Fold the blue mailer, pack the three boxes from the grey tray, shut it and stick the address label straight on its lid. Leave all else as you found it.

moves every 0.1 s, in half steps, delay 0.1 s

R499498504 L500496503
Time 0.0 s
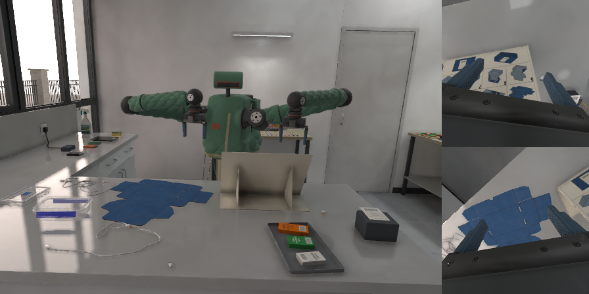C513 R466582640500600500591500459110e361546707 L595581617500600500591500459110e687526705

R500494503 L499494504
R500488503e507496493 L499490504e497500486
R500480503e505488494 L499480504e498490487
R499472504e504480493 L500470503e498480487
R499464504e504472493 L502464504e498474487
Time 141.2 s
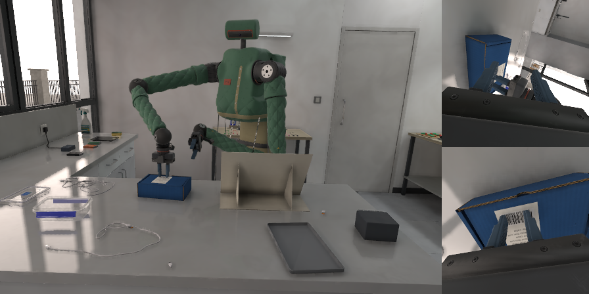C513 R428632618500600500599500485030e373518717 L463604636486542410494409458060e589623671

R465404520500500500520e474448531
R456412527e472454542
R447414530e471454549
R450420527e476458543
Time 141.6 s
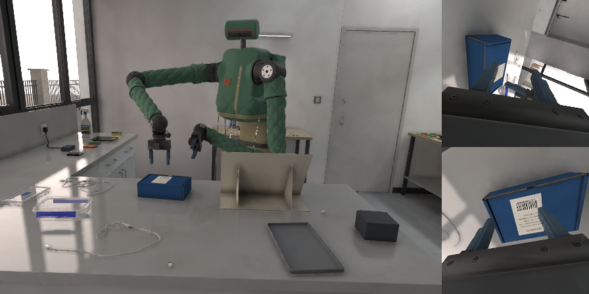C513 R421613622500600500599500485080e367506724 L464603636486542410494409458060e589623671

R460434520
R474452514
R488474508 L503498500
hold
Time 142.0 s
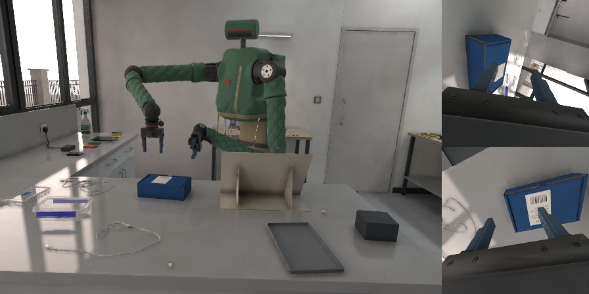C513 R412600626500600500599500485080e363498733 L463603636486542410494409459060e589623671

hold
hold
hold
hold
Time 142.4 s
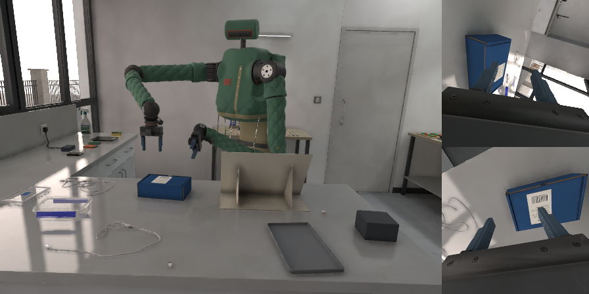C513 R411599626500600500599500485080e362498734 L463603636486542410494409458060e589623671

R504498501
hold
hold
hold
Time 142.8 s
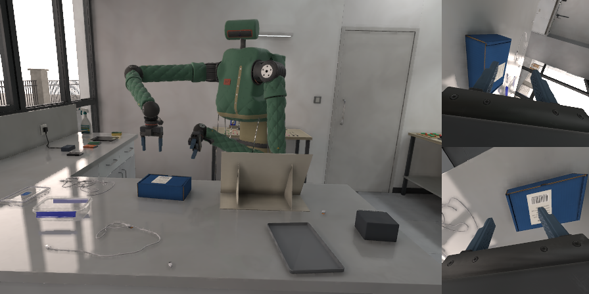C513 R411599627500600500599500485080e362498734 L463603636486542410494409458060e589623671

done
